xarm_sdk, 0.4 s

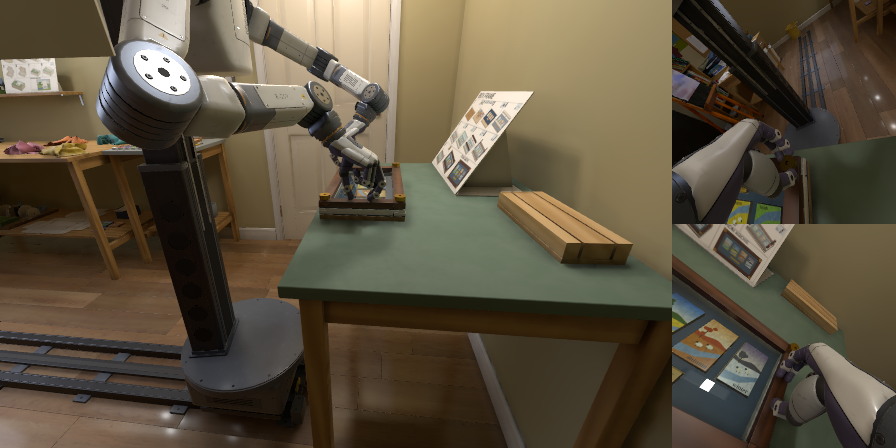R 393 -220 860, -1 1 -100, 98 -21 -1, 30, tips 13 24 124, 23 68 125, 6 69 125, -10 41 62, -21 40 56. L 384 132 861, 0 0 -100, 97 23 0, 17, tips 16 -30 124, 24 -63 126, 7 -62 125, -10 -40 63, -21 -39 57. Base. Camera 302 -887 1078, 4 92 -40, 100 -6 -3
right.set_servo_cartesian([393.3, -220.1, 859.7, -179.6, -0.3, 78.0])
right.set_gripper_position(265)
right.move_thumb(13.0, 23.6, 124.0)
right.move_index(23.2, 68.3, 124.6)
right.move_middle(6.2, 68.8, 124.7)
right.move_ring(-9.8, 41.1, 61.7)
right.move_little(-21.5, 39.8, 55.8)
left.set_servo_cartesian([383.8, 132.2, 861.3, 179.8, 0.1, 103.3])
left.set_gripper_position(153)
left.move_thumb(15.7, -30.1, 123.8)
left.move_index(24.5, -62.6, 125.8)
left.move_middle(6.6, -62.3, 124.7)
left.move_ring(-10.1, -40.1, 62.7)
left.move_little(-21.0, -39.1, 57.0)
base.move(0.0, 0.0, 0.0)

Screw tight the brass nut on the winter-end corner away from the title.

right.set_servo_cartesian([393.8, -222.6, 847.4, -179.9, 0.1, 77.9])
right.move_thumb(15.0, 24.7, 124.0)
right.move_index(23.2, 69.7, 125.2)
right.move_middle(6.2, 69.4, 124.8)
right.move_ring(-9.8, 40.7, 62.8)
right.move_little(-21.2, 39.5, 56.1)
left.set_servo_cartesian([385.9, 131.4, 860.7, 180.0, 0.0, 88.3])
left.set_gripper_position(17)
left.move_thumb(17.4, -58.6, 112.5)
left.move_index(21.0, -45.0, 119.6)
left.move_middle(5.6, -50.3, 119.7)
left.move_ring(-10.0, -40.6, 58.7)
left.move_little(-20.7, -39.2, 53.1)
base.move(0.1, 0.0, 0.0)
